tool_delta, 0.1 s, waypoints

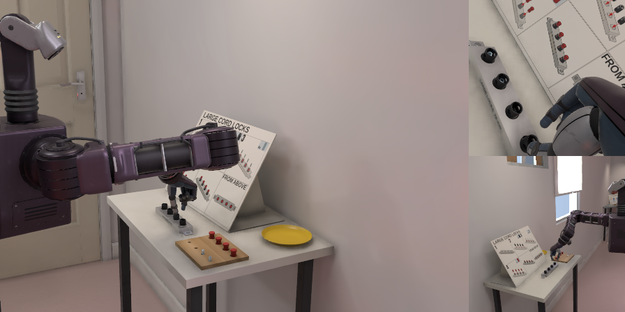R -139 520 1401, 0 100 1, 53 -1 85, 10, tips 13 23 104, 13 55 105, 6 37 62, -8 34 55, -18 33 50. Base. Camera 583, 1 25 97, 100 -2 0

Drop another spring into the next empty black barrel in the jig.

R433451500501500499501t500499500i500501500r500500499l500500500 B500499500
